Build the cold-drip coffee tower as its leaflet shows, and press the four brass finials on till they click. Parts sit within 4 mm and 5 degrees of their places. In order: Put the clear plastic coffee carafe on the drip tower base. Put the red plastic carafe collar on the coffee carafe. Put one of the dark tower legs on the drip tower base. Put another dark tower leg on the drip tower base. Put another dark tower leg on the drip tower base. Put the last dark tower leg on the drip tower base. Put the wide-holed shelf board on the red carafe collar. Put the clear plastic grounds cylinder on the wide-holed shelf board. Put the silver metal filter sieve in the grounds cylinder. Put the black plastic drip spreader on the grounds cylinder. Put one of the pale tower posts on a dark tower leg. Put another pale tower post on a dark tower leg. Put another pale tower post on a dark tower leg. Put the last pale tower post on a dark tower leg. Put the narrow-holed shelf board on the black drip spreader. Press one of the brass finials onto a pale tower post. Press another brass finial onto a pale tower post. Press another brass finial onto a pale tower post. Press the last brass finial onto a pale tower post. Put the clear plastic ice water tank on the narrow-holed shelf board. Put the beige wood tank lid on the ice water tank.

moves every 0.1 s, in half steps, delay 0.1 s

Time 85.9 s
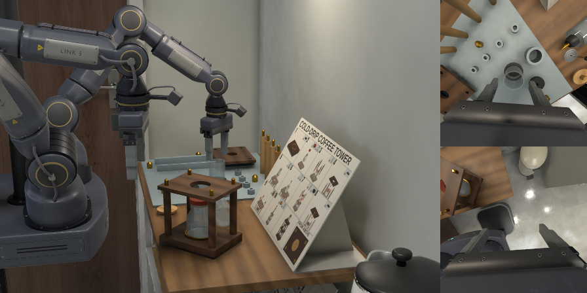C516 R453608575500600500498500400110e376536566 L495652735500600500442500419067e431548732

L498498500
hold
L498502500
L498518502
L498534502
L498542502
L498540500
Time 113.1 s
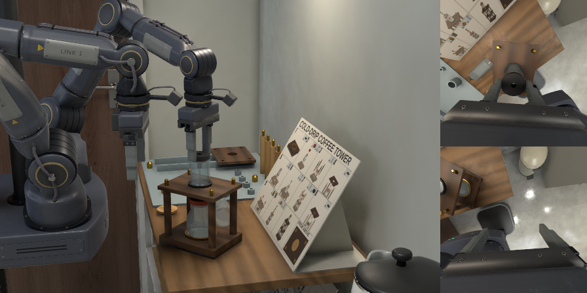C516 R453609574500600500498500400110e377536566 L484621635500600500444500417052e431540688

hold
hold
hold
L498502502500500500515
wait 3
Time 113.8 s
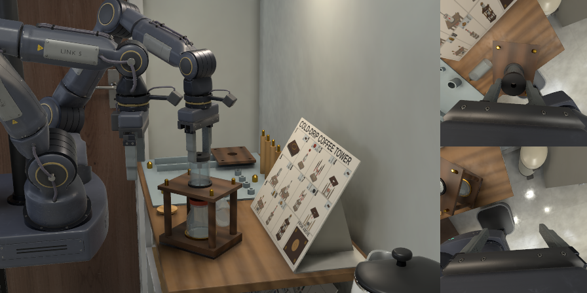C516 R453609574500600500498500400110e377536566 L484621635500600500444500417052e431540688

hold
hold
L496488500
L496468500
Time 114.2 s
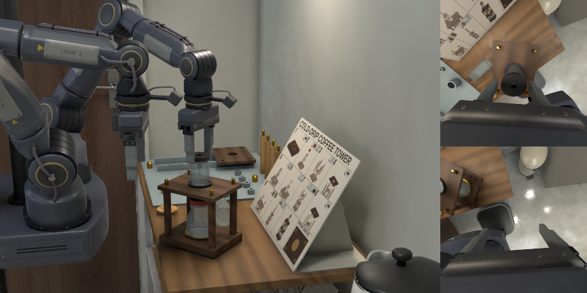C516 R453609574500600500498500400110e377536566 L484622635500600500444500417067e431540688

L502452506500500500496
L508446518
L522450538498496498490
L539460564498494496500
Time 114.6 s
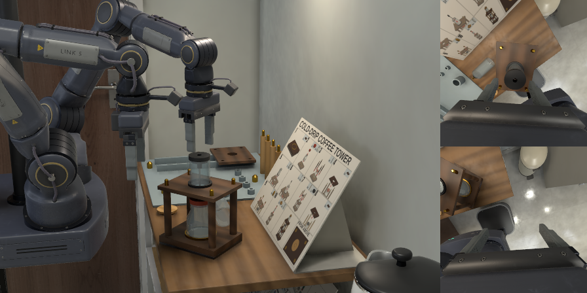C516 R453609574500600500498500400110e377536566 L485613636500600500444500417062e429539689

L553474585498494496494
L559484595498494496500
L559494595498494494494
L559500593498492494500
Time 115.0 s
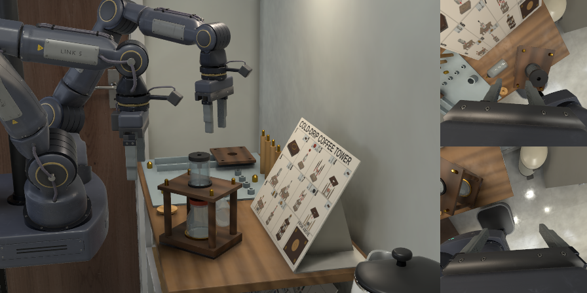C516 R453609574500600500498500400110e377536566 L496607653503600499448500414051e430539697

L561504595496492494495
L559510595496492494500
L561514597498490492500
L559516591498492492500
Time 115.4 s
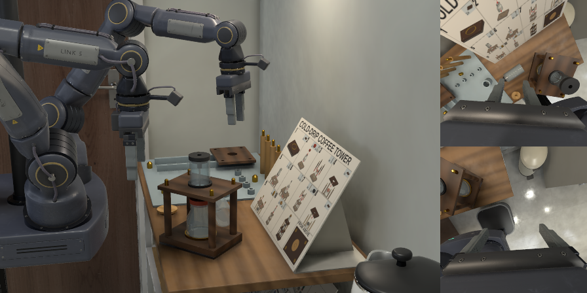C516 R453609574500600500498500400110e377536566 L510608673507600496453500412040e434542705

L557518591498492492500
L559522593496490492500
L559526591496492494500
L559532591498492494500
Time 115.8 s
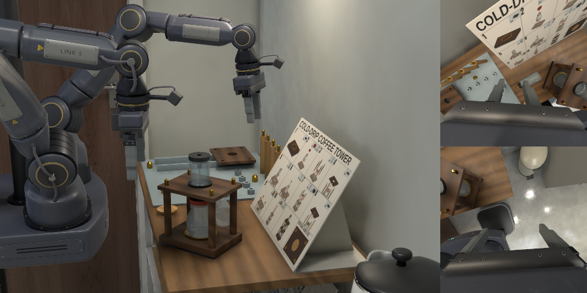C516 R453609574500600500498500400110e376536566 L523612693513599495459500409040e439547711

L557538589498492494500
L555540587498492494500
L549548580498494494500
L543558568498494494500
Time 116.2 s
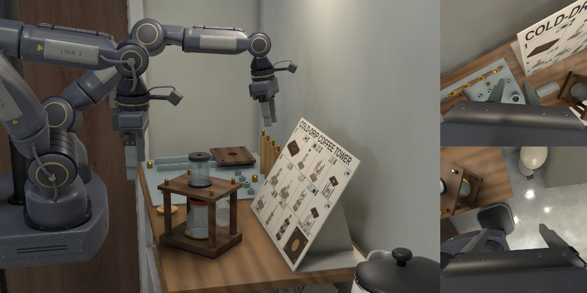C516 R453608575500600500498500400110e376536566 L536620712516598494465500406040e448558717

L530556544
L514550522500498498500
L504536508
L498522502
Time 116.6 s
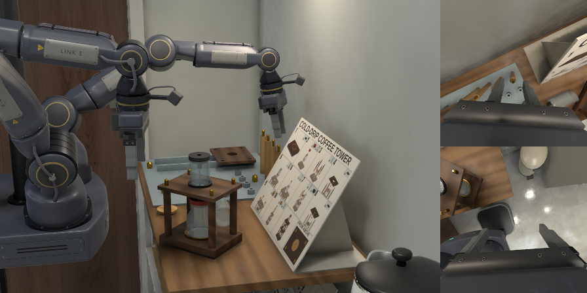C516 R453609575500600500498500400110e376536566 L543633723519598493467499406040e454569721

L496512500
hold
hold
hold
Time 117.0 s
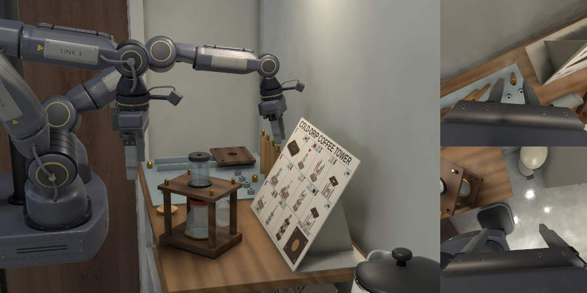C516 R453609575500600500498500400110e376536566 L543636723519598493468500405040e454569721

hold
hold
L498498498
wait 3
L498516500500500498500
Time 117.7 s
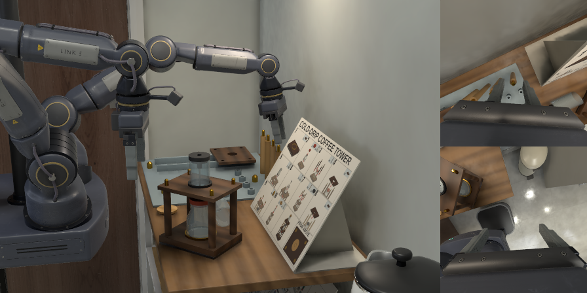C516 R453609575500600500498500400110e376536566 L543636723519598493467500405040e454569721

L498536500
L498552502
L498558500
L496552500
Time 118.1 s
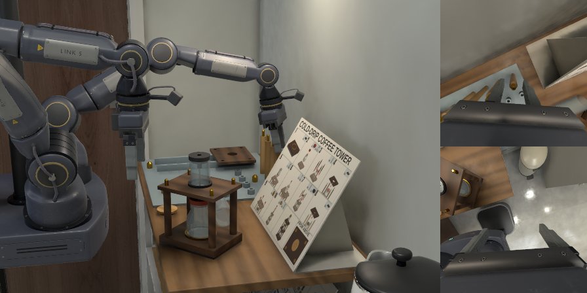C516 R453609575500600500498500400110e376536566 L543645723519598493467500405040e455571722

L496542500
L498528502
L498514502
L498506500
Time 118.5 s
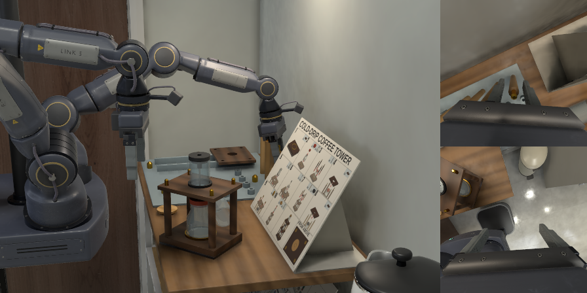C516 R453608575500600500498500400110e376536566 L543653723520598493468500405040e456574723

hold
hold
L498498500500500500469
hold
hold
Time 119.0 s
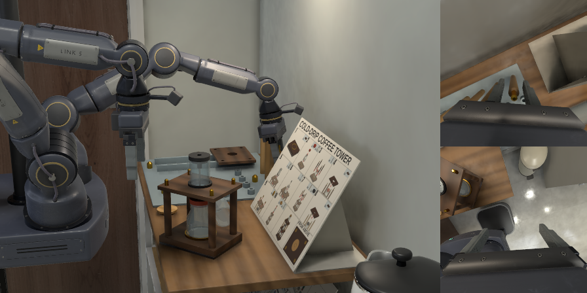C516 R453608575500600500498500400110e376536566 L543654723520598493468500405040e456574723

hold
hold
hold
L498496500
L498482500
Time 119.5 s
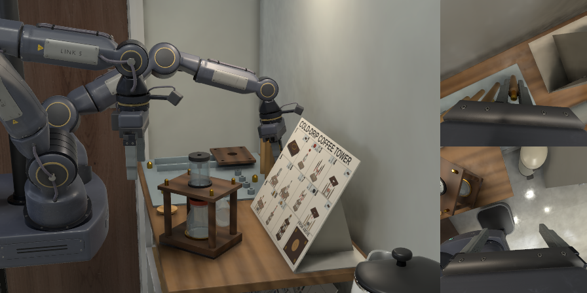C516 R453609575500600500498500400110e376536566 L543654723520598493468500405018e456574723

L498464500
L496448498
L494438494
L490424482
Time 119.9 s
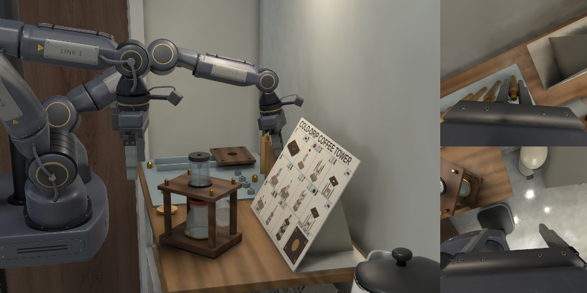C516 R453608575500600500498500400110e376536566 L543646722520598493468500405018e455572722

L482414464
L475414446500502500500
L471420434
L467428428500504500500
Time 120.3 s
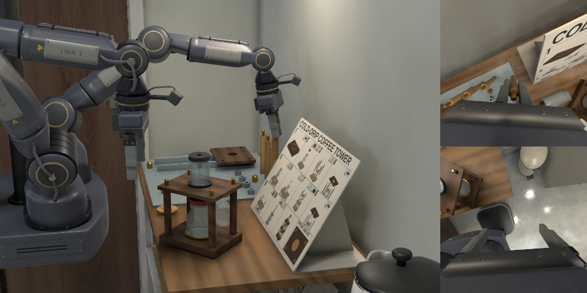C516 R453609575500600500498500400110e376536566 L539628713520598493467500406018e450562719

L465436422
L463442418
L461446416498502500500
L461452414498504500500
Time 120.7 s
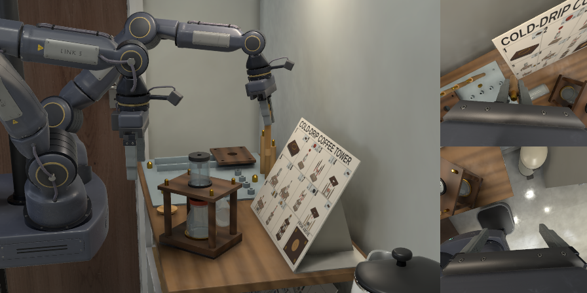C516 R453609574500600500498500400110e376536566 L532615696520598493465500406018e443552712

L459454410500504500500
L459460410
L459464408500502500500
L459468408500504500500
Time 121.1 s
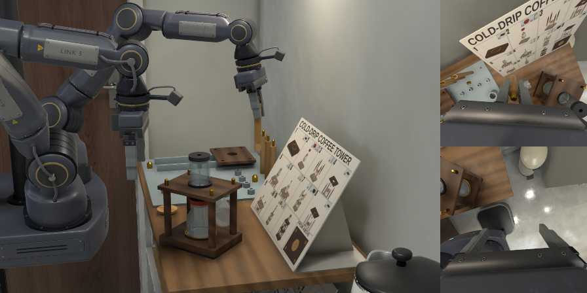C516 R453609574500600500498500400110e376536566 L523606676520598493463501407018e437545705

L457470406
L457476406498502502500
L459482406498502500500
L457490404500504500500
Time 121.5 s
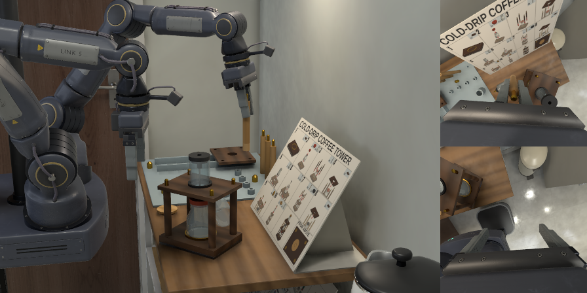C516 R453609574500600500498500400110e376536566 L515600655519598492462500408018e434541697

L459502410
L465516424
L475530446
L484536470498502500500
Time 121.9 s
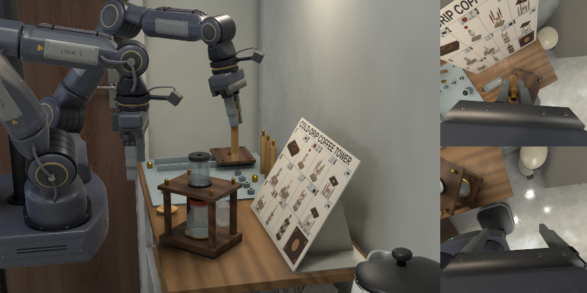C516 R453609574500600500498500400110e377536566 L507602637519598492460501408018e432541688

L492534490
L496524500
L498512502
L498506502
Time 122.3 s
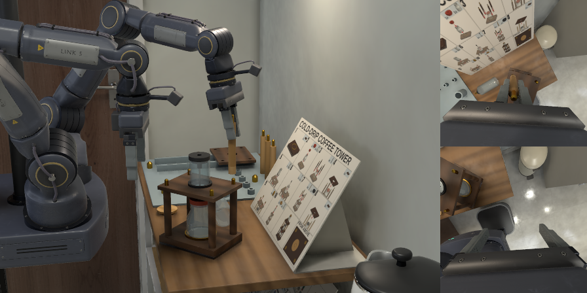C516 R453609574500600500498500400110e377536566 L506609634519598491459500409018e433542686

hold
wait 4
L496498504
hold
hold
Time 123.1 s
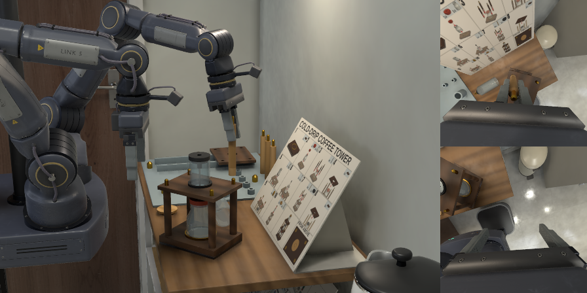C516 R453609574500600500498500400110e377536566 L506609634519598491459500409018e433542687

hold
L500498502
L502500502
L500504502502500500500
L498508502
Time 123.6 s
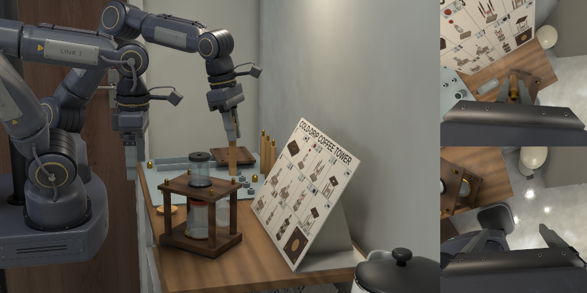C516 R453609574500600500498500400110e377536566 L506609635519598491459500409018e433542687

L498508502
L498510502
L498510502
L496508502
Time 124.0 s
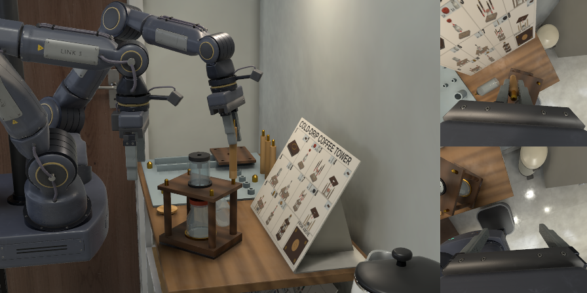C516 R453609574500600500498500400110e377536566 L507612634519598492459501409018e434542686

L496508504
L498508504
L498508502
L496510502
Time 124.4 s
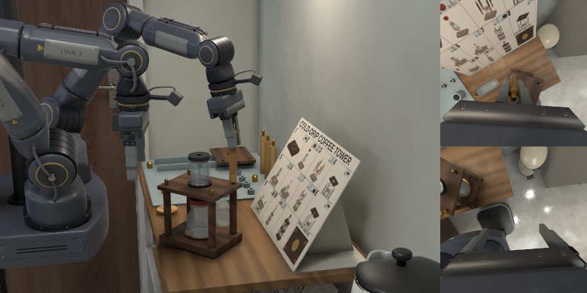C516 R453609574500600500498500400110e377536566 L507614635519598492459501409018e434543686

L496508502
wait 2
L498500502500500500515
L498500502500500500513
hold
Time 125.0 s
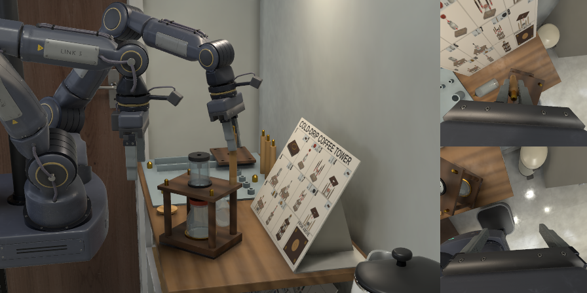C516 R453609574500600500498500400110e377536566 L507615635519598492459500409018e434543686

hold
hold
hold
L494488502
L490468504
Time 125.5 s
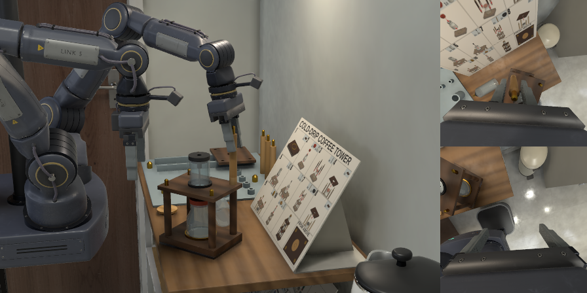C516 R453609574500600500498500400110e377536566 L507616635519598492459500409031e434543686

L488446506
L484430508
L484428510
L486434512
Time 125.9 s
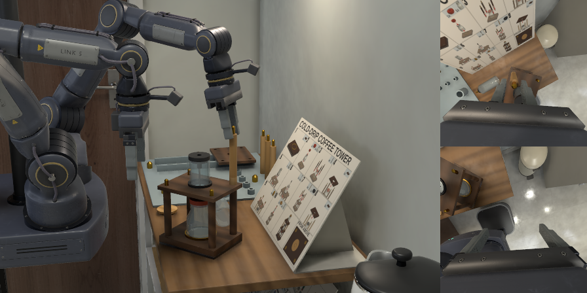C516 R453609574500600500498500400110e376536566 L504606636519598492459500409031e431540688

L494442526500498500505
L506456552
L517474578500498500504
L525492596
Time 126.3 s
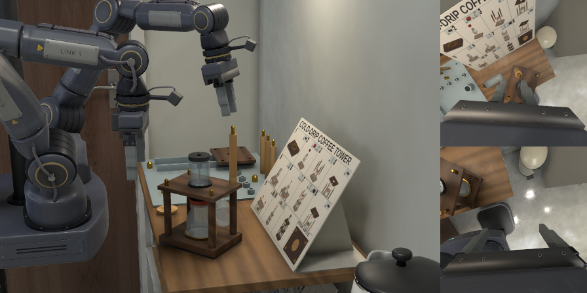C516 R453609574500600500498500400110e377536566 L504593642519598492460500408031e428538691

L533504604500498500500
L535512608
L535518606500498500503
L535522606500496500500
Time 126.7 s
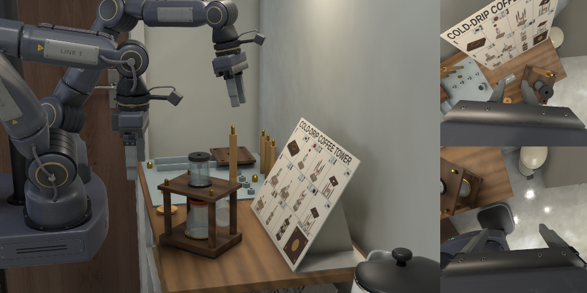C516 R453609574500600500498500400110e377536566 L511594663519598492461500408035e428538701

L535524600500496500504
L537528600
L537532602500498500500
L535534602500496498500
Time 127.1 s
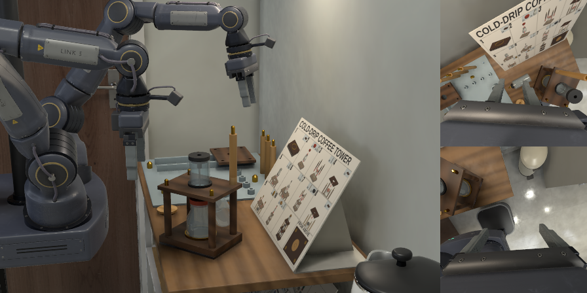C516 R453609574500600500498500400110e377536566 L519599685519598492463500407039e432541709

L535536598
L535540596500498500500
L537544596500498500500
L537546596500496500500
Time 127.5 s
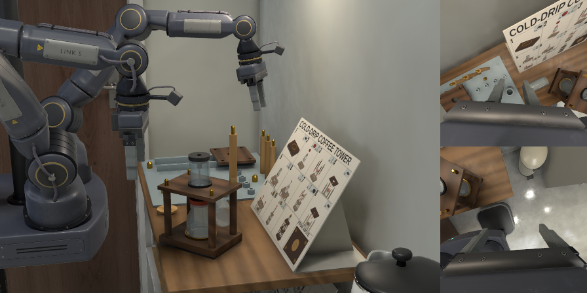C516 R453608575500600500498500400110e376536566 L527608707519598492465500406039e438547716

L535550594
L533556590
L529560580500498498500
L525564568
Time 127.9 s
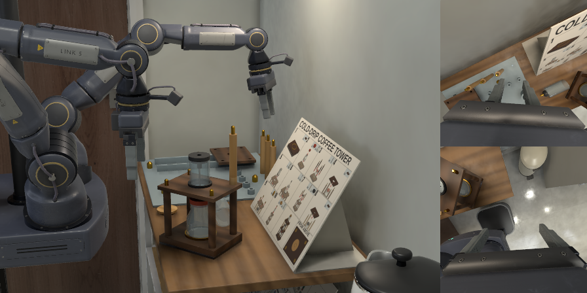C516 R453608575500600500498500400110e376536566 L535619727519598492466499406039e446559723

L518562548502498498500
L508554524
L502536508
L498522502
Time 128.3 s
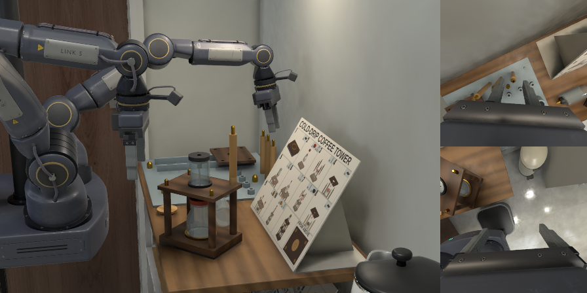C516 R453608575500600500498500400110e376536566 L540633738520598493468500405039e451568727

L498512500
hold
hold
hold
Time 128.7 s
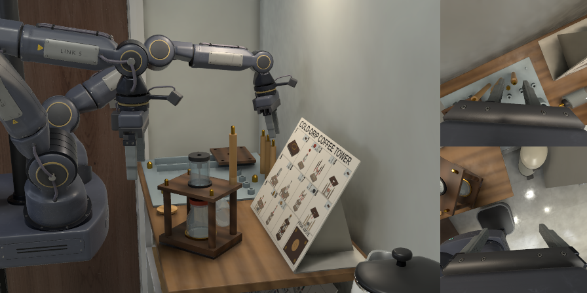C516 R453608575500600500498500400110e376536566 L540636738520598493468500405039e452569728

hold
hold
L498498498
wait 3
L498518498
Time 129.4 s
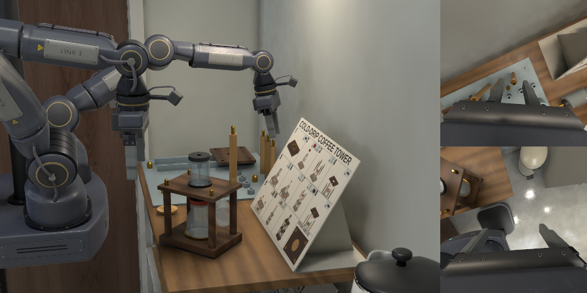C516 R453608575500600500498500400110e376536566 L540636738520598493468500405039e452569728

L498538498
L496554500
L498556500
L498550498498500500500
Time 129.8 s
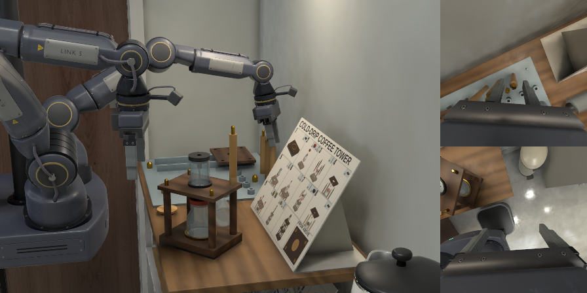C516 R453608575500600500498500400110e376536566 L540645738520598493468500405039e452571728

L498540498
L496528500500500500500
L498516500
L498506500
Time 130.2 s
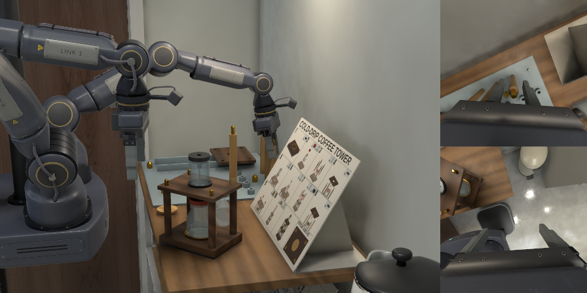C516 R453608575500600500498500400110e376536566 L540653737519598493468500405039e454574729

L498502500
hold
L498498500500500500470
hold
hold
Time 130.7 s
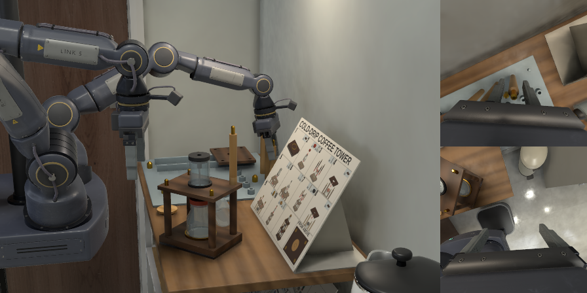C516 R453608575500600500498500400110e376536566 L540654737519598493468500405039e454575729

hold
hold
hold
L498494500
L498482500
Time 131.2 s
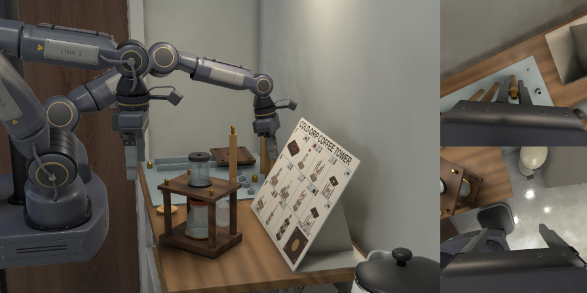C516 R453608575500600500498500400110e376536566 L540654737519598493468500405018e454575729

L498466500
L496452496
L490446490
L474438474
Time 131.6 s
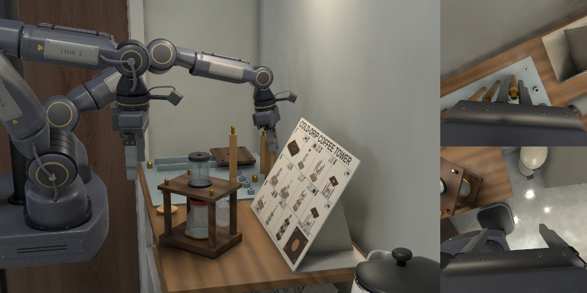C516 R453608575500600500498500400110e376536566 L540646737520598493468500405018e453572729

L456434454
L447432439500502500500
L445436431
L445442429
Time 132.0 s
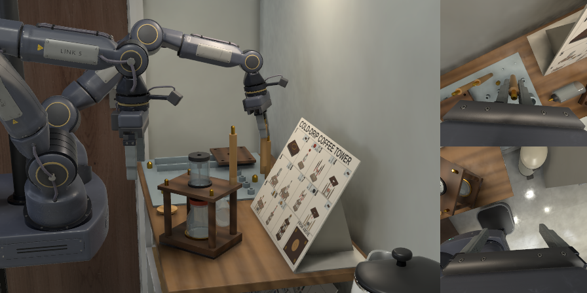C516 R453608575500600500498500400110e376536566 L531632726520598493467500406018e444558726

L443444425500502502500
L445446425
L447446424
L449448422498502500500
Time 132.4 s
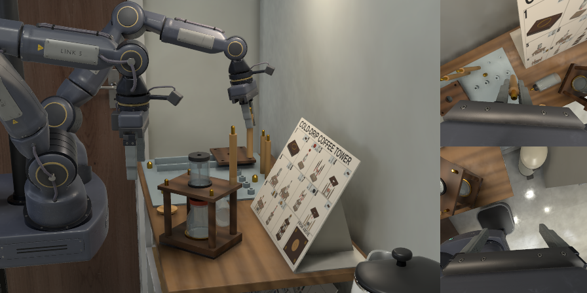C516 R453609575500600500498500400110e376536566 L519621710520598493466500406018e433545721

L449448418
L451450418500502502500
L453450416500502502500
L455454416500502500500
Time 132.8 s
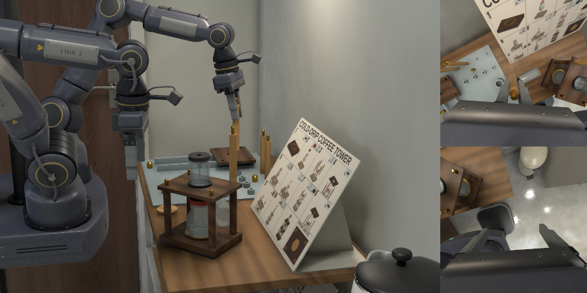C516 R453608575500600500498500400110e377536566 L508610692519598493465500406018e424537716

L457452412500504500500
L459454412
L461456410
L465458408498502500500
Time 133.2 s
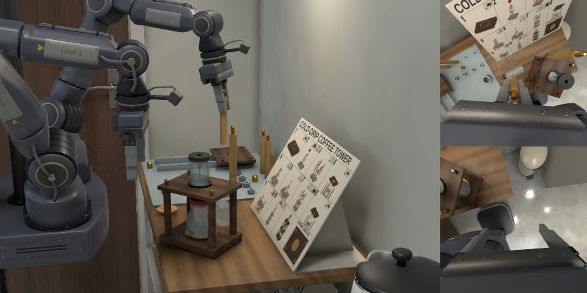C516 R453609575500600500498500400110e377536566 L500600673519598492463500407018e418533710

L467460406
L471464406500502500500
L475466404
L479470398500502500500
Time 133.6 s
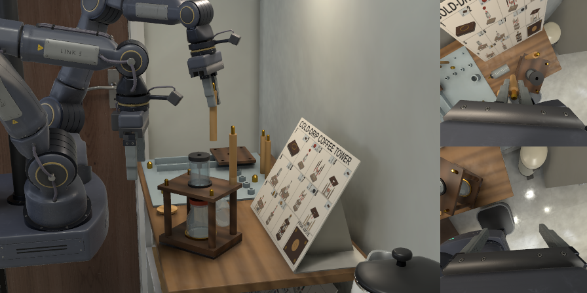C516 R453609574500600500498500400110e377536566 L493592652519598492462500407018e418532703

L483478400
L489490396500502500500
L497504400
L503524412498502498500
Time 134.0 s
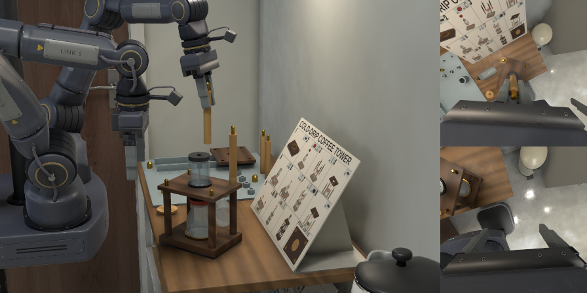C516 R453609574500600500498500400110e377536566 L491588629518598492461500408018e422535689

L507544428
L506562452498502500500
L506572472
L502560488
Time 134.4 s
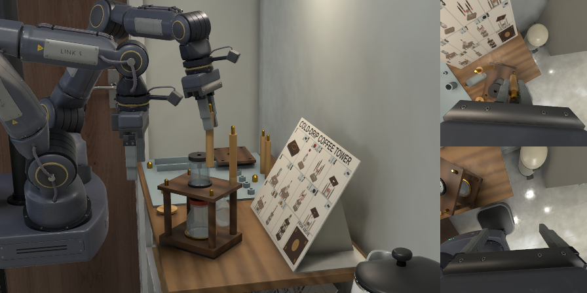C516 R453609574500600500498500400110e377536566 L492599615518598492460500408018e427540678

L498542498
L498524502
L498512504
L498506502
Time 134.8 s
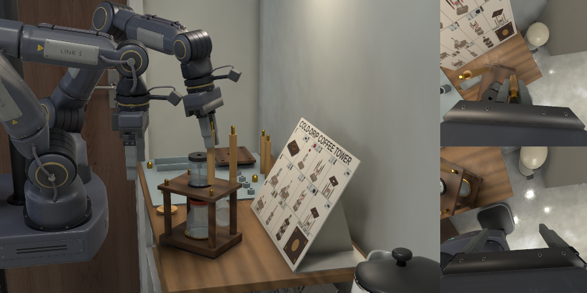C516 R453609574500600500498500400110e377536566 L493608614518598491460499408018e429542677

hold
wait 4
L496500504
hold
hold
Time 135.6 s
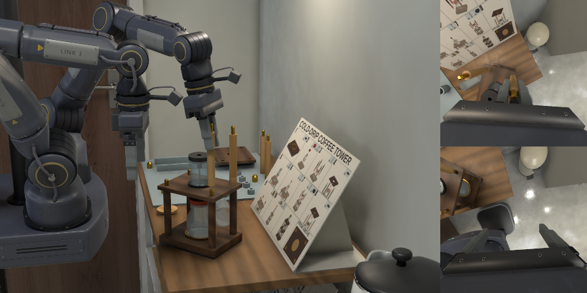C516 R453609574500600500498500400110e377536566 L493609614518598491460499408018e429542677

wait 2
L498500502
L498504502500500498500
L498506502
L498504502
